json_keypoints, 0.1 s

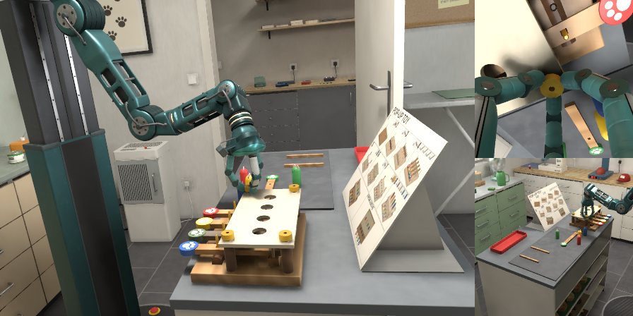R 535 70 112, -1 0 -100, -82 57 1, 19, tips 0 -21 151, 15 8 151, -14 8 151. Base. Camera 1058 -725 466, -55 79 -28, 83 54 -10
{"arm": {"points": [535.8, 70.4, 231.6, 551.0, 59.1, 111.5, 518.7, 81.8, 111.7], "thumb": [0.0, -20.6, 151.4], "index": [14.7, 8.5, 151.1], "middle": [-14.4, 8.3, 151.3]}, "base": [0.0, 0.0, 0.000]}

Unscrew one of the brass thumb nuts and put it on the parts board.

{"arm": {"points": [536.7, 69.7, 232.5, 548.1, 68.9, 112.4, 523.6, 71.5, 112.6], "thumb": [0.0, -13.8, 149.2], "index": [6.0, 3.6, 147.0], "middle": [-4.6, 2.4, 146.3]}}
